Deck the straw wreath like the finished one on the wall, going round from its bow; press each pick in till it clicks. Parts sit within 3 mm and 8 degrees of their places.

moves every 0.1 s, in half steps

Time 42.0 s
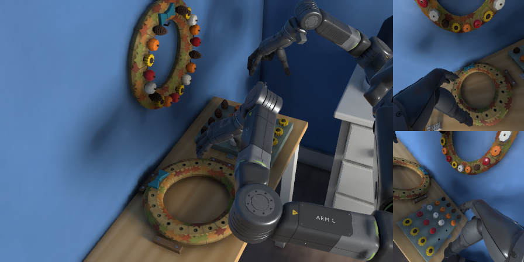C541 R547719571500600496401501516096t515488623i524605624m506606625r490540566l479539559e634714581 L505725486500600500597500476096t515512623i521394624m504394625r487393622l472396602e517688402

R465512515499492501500e483498502
R465512518500494500500e483494502
R465514521500494500500e486494502
R466516522e489492502
R469516522501496501500e491490502
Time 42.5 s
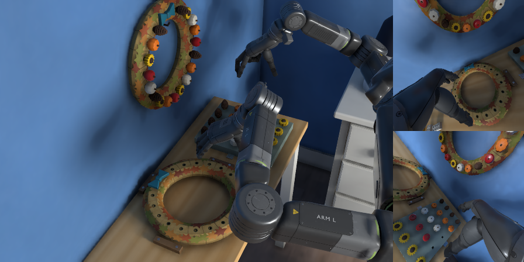C541 R537723577501600495401501511096t515488623i524605624m506606625r490540566l479539559e629713581 L505725486500600500597500476096t515512623i521394624m504394625r487393622l472396602e518688402

R473514524504496502500e491486502
R477512526e491484502
R480510526504498502500e496488501
R484510525e493490501
R487508522504500502500e493492501
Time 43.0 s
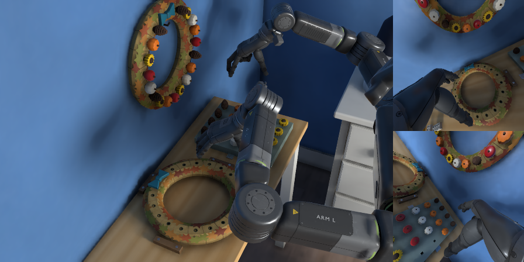C541 R531727584500600498400500509096t515488623i524605624m506606625r490540566l479539559e627710582 L505725486500600500597500476096t515512623i521394624m504394625r487393622l472396602e518688402

R491506516503500500500e496492501
R494504514503500500500e496490501
R497502508503500500500
R500498503
hold
R501496499
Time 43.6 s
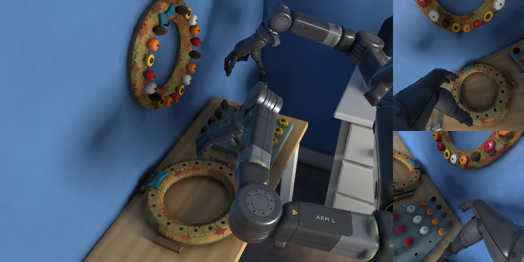C541 R530729587500600500400500509096t515488623i524605624m506606625r490540566l479539559e626708582 L505725486500600500597500476096t515512623i521394624m504394625r487393622l472396602e517688402

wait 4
R502496496
R503494495
hold
hold
hold
R496506501t500503501i500494501m500497500 L500490494
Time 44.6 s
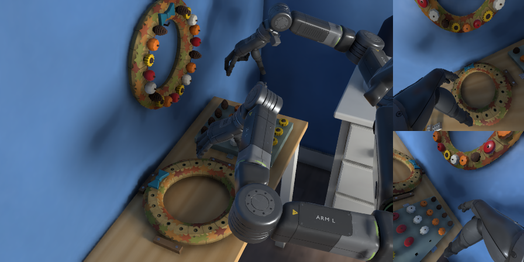C541 R530728587500600500400500509096t515488623i524605624m506606625r490540566l479539559e626708582 L505725486500600500597500476096t515512623i521394624m504394625r487393622l472396602e517688402

R488518508t500509501i500488501m500491500 L500480494
R476536516500496500500t500512501i500486501m500488500 L499464493
R466552525500494500500t500512500i500488500m500488500 L499450490
R457566530500494500500t500511500i500489500m500488500 L499436487
R453572534501492501500t500512500i500489500m500488500 L498426486e515446492
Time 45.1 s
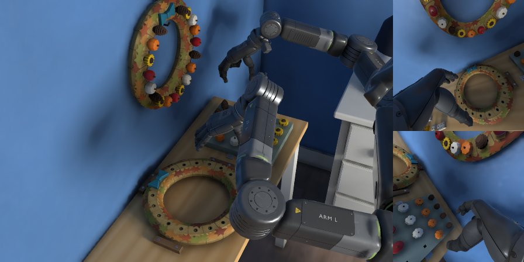C541 R523739592500600499400500505072t515503624i524587626m506591625r490540566l479539559e620712582 L505715485500600500597500476096t515512623i521394624m504394625r487393622l472396602e518683401

R454578533501492501500t500514500i500489500m500488500 L497416484e522430491
R459580529501492501500t500512500i500489500m500488500 L498410483e522438488
R471578521501494501500t500510500i500495500m500489500 L500408482e525440491
R482574513503494500500t500503500i500496500m500495500 L498408483e529440496
R493550507t500502500m500497500 L498404483e528446499
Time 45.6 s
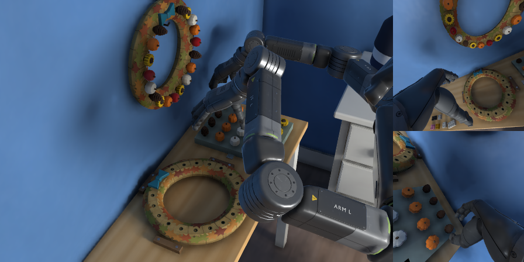C541 R513761600500600500400500498040t515519624i524574626m506574625r490540566l479539559e611720579 L504692481500600500597500476096t515512623i521394624m504394625r487393622l472396602e525666398

R497532500t500501500i500497500m500498500 L498410483e533444500
R500512497t501513498i499492499m500492498r500500498l500500499 L498414483e535444501
Rt500502500i500499500m500499500r499500500l500499500 L499422484e531456505
Ri500502500 L499434487e524470508
Rr500500501l500500501 L498444489
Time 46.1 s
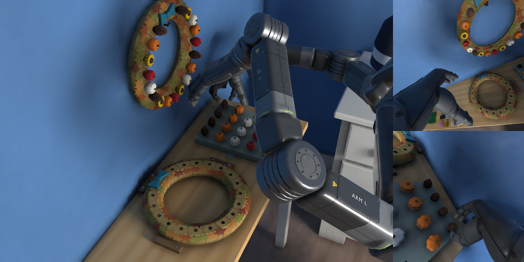C541 R513766600500600501400500498030t516525624i523569625m506570625r490540565l479539559e610721579 L503672478500600500597500476096t515512623i521394624m504394625r487393622l472396602e533654398

Rm500502500 L499460490
L502474493
L502486496
hold
hold
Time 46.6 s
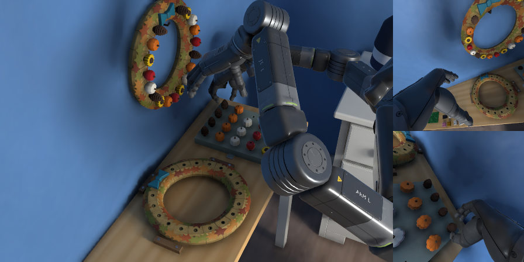C541 R513766600500600501400500498037t515521624i524573626m506573625r490540566l478539560e610721579 L503665477500600500597500476096t515512623i521394624m504394625r487393622l472396602e534652400

hold
hold
L502498496
L502498493
hold
hold
L503498497
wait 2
R501502499
